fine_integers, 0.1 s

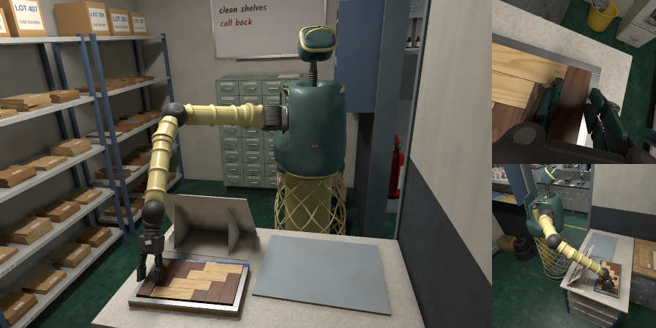R 856 -654 68, 44 -5 -90, -8 -100 2, 49. Base. Camera 1777 -174 860, -93 -10 -36, -9 99 -5
85577,-65434,6829,30258,-1136,6989,4882,0,0,0

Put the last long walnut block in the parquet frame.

85576,-65439,6833,30253,-1134,6989,6151,5,0,0
